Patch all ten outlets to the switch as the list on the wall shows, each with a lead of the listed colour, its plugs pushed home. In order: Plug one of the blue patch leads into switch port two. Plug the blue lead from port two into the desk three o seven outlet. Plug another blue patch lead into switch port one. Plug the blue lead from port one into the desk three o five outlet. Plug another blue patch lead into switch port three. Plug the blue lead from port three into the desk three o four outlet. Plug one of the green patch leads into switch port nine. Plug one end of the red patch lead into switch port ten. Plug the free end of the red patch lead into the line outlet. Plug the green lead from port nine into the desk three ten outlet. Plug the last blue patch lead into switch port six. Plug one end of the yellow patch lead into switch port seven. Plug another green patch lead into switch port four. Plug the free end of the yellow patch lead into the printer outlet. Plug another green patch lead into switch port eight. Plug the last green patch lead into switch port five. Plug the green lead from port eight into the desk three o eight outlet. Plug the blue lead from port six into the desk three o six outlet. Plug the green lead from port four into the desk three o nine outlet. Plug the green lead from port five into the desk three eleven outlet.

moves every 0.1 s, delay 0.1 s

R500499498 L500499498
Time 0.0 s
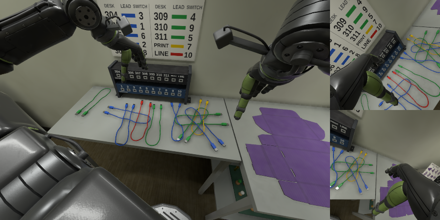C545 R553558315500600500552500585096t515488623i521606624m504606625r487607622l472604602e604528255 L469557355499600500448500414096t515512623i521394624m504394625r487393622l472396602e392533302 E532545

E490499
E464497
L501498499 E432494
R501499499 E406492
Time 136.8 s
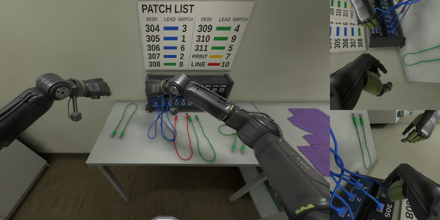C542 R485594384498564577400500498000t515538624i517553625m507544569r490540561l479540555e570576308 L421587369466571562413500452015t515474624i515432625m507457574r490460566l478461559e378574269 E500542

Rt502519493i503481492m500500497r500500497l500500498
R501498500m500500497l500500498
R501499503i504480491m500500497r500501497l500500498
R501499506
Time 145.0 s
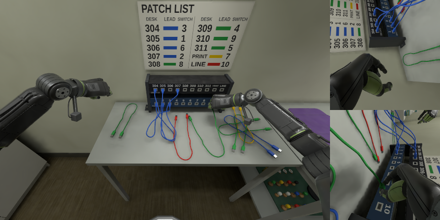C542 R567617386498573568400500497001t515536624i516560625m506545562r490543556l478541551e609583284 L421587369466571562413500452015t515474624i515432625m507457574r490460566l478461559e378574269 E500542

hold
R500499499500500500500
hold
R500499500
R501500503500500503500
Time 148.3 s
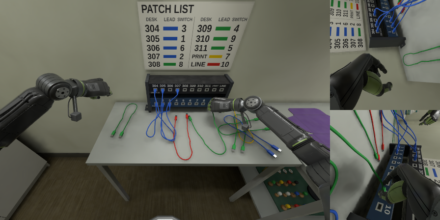C542 R567618386499564577400500498007t516531625i515563625m507543568r490541561l478539555e611586280 L421587369466571562413500452015t515474624i515432625m507457574r490460566l478461559e378574269 E500542

Rm500500505
Ri500499500
Rm500500502r500501501l500500502
R499499499r500501501
Rr500501501
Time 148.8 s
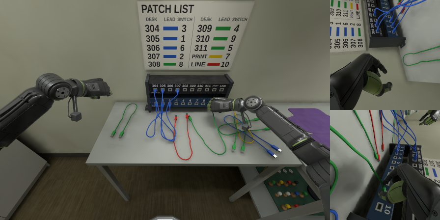C542 R567618386499564577400500498007t515531625i515563626m507543574r490540565l478539558e611586280 L421587369466571562413500452015t515474624i515432625m507457574r490460566l478461559e378574269 E500542

Rr500501501l501500501
Rr500500501
hold
Rt500506500i501495500
hold
Ri501494500
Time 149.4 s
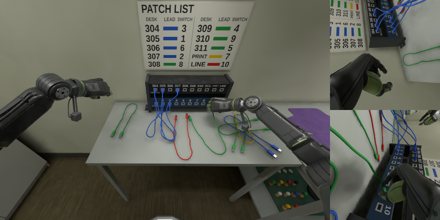C542 R566618386499564577400500498002t515535625i516559626m507543574r490540566l479539559e611586280 L421587369466571562413500452015t515474624i515432625m507457574r490460566l478461559e378574269 E500542

Rt500505500i500494500
Rt500505500i500495500
Rt500502499i500498499
R500499499t501516494i503483494m500500499r500500499l500500499
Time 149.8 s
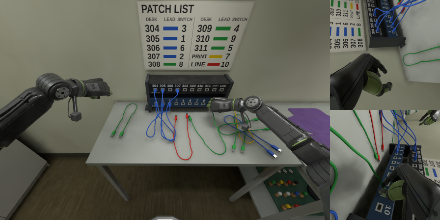C542 R566618386499564577400500498000t515537625i516556626m507543574r490540566l479539559e611586280 L421587369466571562413500452015t515474624i515432625m507457574r490460566l478461559e378574269 E500542

Rt503530487i506470486m500500497r500500497l500500497
Rt505539480i508462478
Rt505539479i508463477m500500497r500500497
Ri508463477m500500497r500500497l501501498
Rm500500497l501501498
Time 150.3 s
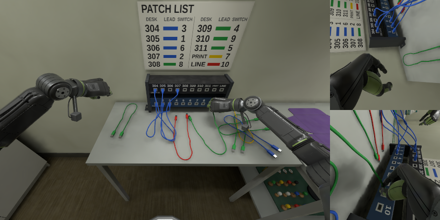C542 R566618386499564577400500498000t515539624i516554626m507544570r490540562l479540556e611587280 L421587369466571562413500452015t515474624i515432625m507457574r490460566l478461559e378574269 E500542

Rm500500497r500500497l501501498
Rm500500497r500500497l500500498
hold
R500498501m500500497r500501497l500500498
R500498504
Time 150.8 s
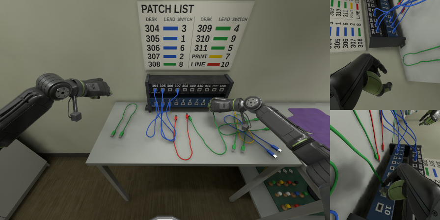C542 R566618386499564577400500498000t515540624i517554626m507544566r491540558l479540553e611587280 L421587369466571562413500452015t515474624i515432625m507457574r490460566l478461559e378574269 E500542

R500498507t505539477i508461475m500500497l500501498
R501498509t506540476i509460474m500501498r499501499
R501498510
R501499510m500501499r499502499l500501500
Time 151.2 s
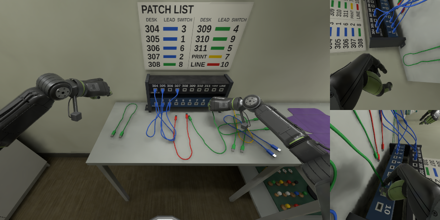C542 R566618388498565576400500498000t516540624i517554626m507544563r490541557l478541551e609587283 L421587369466570562413500452015t515474624i515432625m507457574r490460566l478461559e378574270 E500542

R501498509
R501496509
R501494508t502535479i508465476
hold
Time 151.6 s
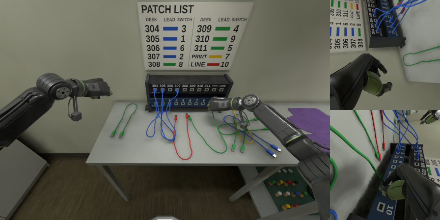C542 R566620389498565576400501497000t521544623i517550624m507545563r490543556l478542551e608587284 L421587369466570562413500452015t515474624i515432625m507457574r490460566l478461559e378574270 E500542

hold
hold
R500495503t499530483i507469480m500500501
R499497499t495511494i503487492m500500502r500499502l500499501
R499498499t492489501i499510500m500499506r500498505l501499504
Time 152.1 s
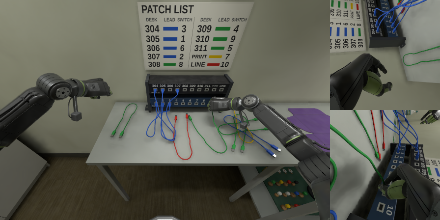C542 R566620388499565576400501498000t524545622i517550624m507545563r490542556l478542551e608587282 L421587369466571562413500452015t515474624i515432625m507457574r490460566l478461559e378574270 E500542

R499497499t491481502i498518501m500499510r500498509l501498505
Rt492482502l500499504
R499494497i498517502
R499483484i500506500m499500502r500500502l500500502e514489490
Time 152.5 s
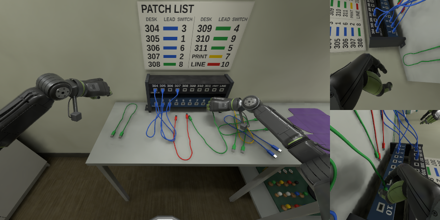C542 R566619388499564577400500498011t515528624i515566625m507544573r490540565l478540556e609587282 L421587369466571562413500452015t515474624i515432625m507457574r490460566l478461559e378574269 E500542

R496468472499501500500i500501500
R484462474498502500500
R469466483498503500500l500500501
R460469491497503500500
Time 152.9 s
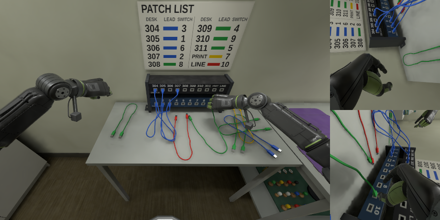C542 R561606379500565576400501500016t515525624i515569625m506544574r490540566l478540558e616579278 L421587369466570562413500452015t515474624i515432625m507457574r490460566l478461559e378574269 E500542

R456471495497503501500i500499500
R455471495497504501500
R457474495497504500500l501499501
R461486497498503500500
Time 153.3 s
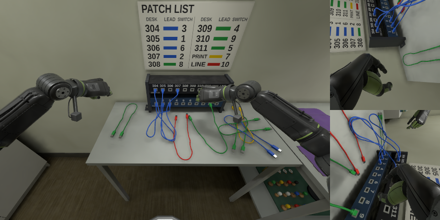C542 R540593376505569572400501506016t515525624i515568625m506544574r490540566l478540559e609576287 L421587369466571562413500452015t515474624i515432625m507457574r490460566l478461559e378574269 E500542

R467502500498503501500
R480517503
R494527504
R500531504500500500500
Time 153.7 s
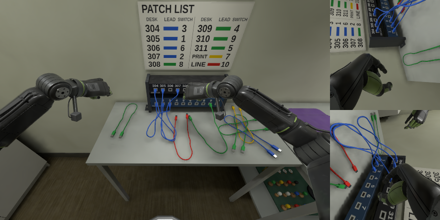C542 R531599377506570571400500509016t515525624i515568625m506544574r490540566l479539559e603579291 L421587369466571562413500452015t515474624i515432625m507457574r490460566l478461559e378574269 E500542

R502532505
R501531505
R501530505
R501530505e496509499
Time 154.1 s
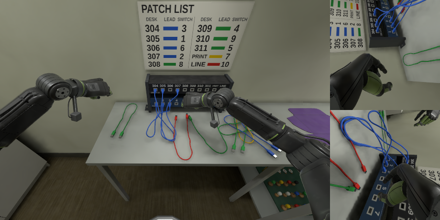C542 R530612379507571571400500509016t515525624i515568625m506544574r490540566l479539559e601585290 L421587369466571562413500452015t515474624i515432625m507457574r490460566l478461559e378574269 E500542

R501531504
R501530505
R501528504
R501516502
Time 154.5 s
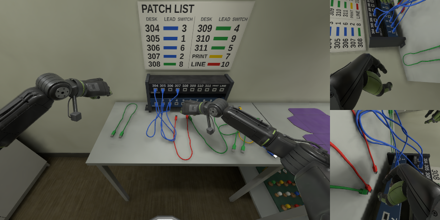C542 R531627382507570571400500509016t515525624i515568625m506544574r490540566l479539559e599589290 L421587369466571562413500452015t515474624i515432625m507457574r490460566l478461559e378574269 E500542

R501505500
R501499499
hold
R500499498
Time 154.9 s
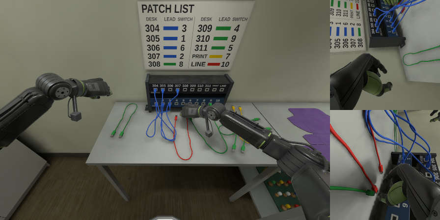C542 R531629382507570571400500509016t515525624i515568625m506544574r490540566l479539559e599590290 L421587369466571562413500452015t515474624i515432625m507457574r490460566l479461559e378574269 E500542

R498503495
R496508491
R494510489
R494510489
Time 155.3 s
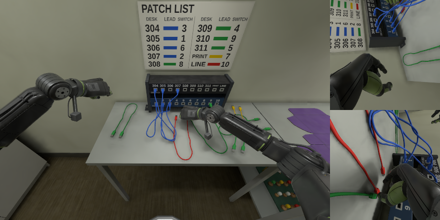C542 R529632379507570571400500509016t515525624i515568625m506544574r490540566l479539559e599592288 L421587369466571562413500452015t515474624i515432625m507457574r490460566l478461559e378574269 E500542

R497509493
R500509497
R504505499
R507501498
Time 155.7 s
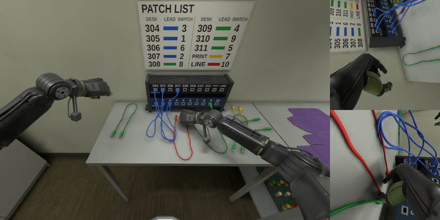C542 R529635378506570571400500509016t514525624i515569625m506544574r490540566l479539559e599594287 L421587369466571562413500452015t515474624i515432625m507457574r490460566l478461559e378574269 E500542

R510500498i500499500
R511500498
Ri500498500
R503500500
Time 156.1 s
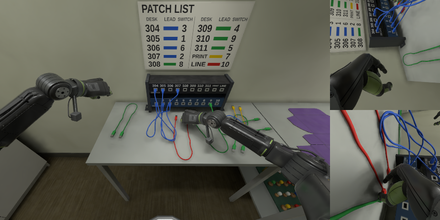C542 R532635378506570571400500509016t514525624i515569626m506543574r490540566l479539559e601593286 L421587369466571562413500452015t515474624i515432625m507457574r490460566l478461559e378574269 E500542

R499499505i500497500
R496498512
R496498515
R498499514
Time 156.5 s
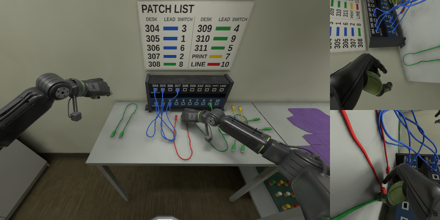C542 R531635382507571571400500509015t514525624i515567626m506543574r490540566l479539559e598592289 L421587369466571562413500452015t515474624i515432625m507457574r490460566l478461559e378574269 E500542

R500499509i500500499
R501499504
Ri500501500
hold
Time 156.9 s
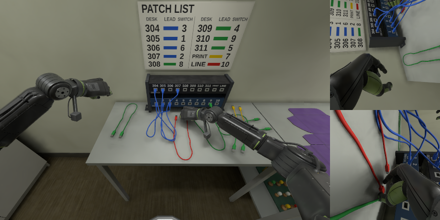C542 R531635385507570571400500509015t514525624i515567625m506544574r490540566l479539559e596592291 L421587369466571562413500452015t515474624i515432625m507457574r490460566l478461559e378574269 E500542

Ri500502500
hold
Ri499501500
hold
Rt501505500i500497500
Ri500496500
Ri500496500
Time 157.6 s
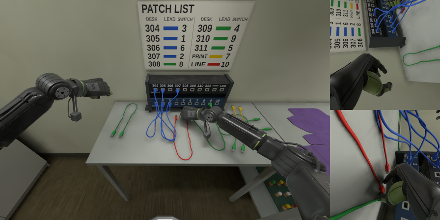C542 R531635385507570571400500509012t515528624i515566625m506543574r490540566l479539559e596592291 L421587369466571562413500452015t515474624i515432625m507457574r490460566l478461559e378574269 E500542

Rt500504500i500496500
Rt500504500i500496500
Rt500504500i500496500
Rt500504500i500495500
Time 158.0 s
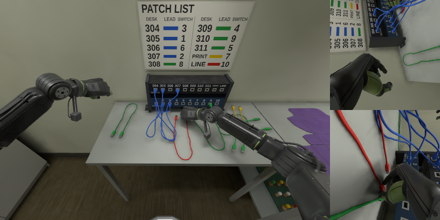C542 R531635385507570571400500509005t515533624i515562625m506543574r490540566l479539559e596592291 L421587369466571562413500452015t515474624i515432625m507457574r490460566l478461559e378574269 E500542

Rt500504500i501495500
Rt500504500i501495500
Rt501504499i501495499
Rt501511496i502489496m500500498r500501498l500500498
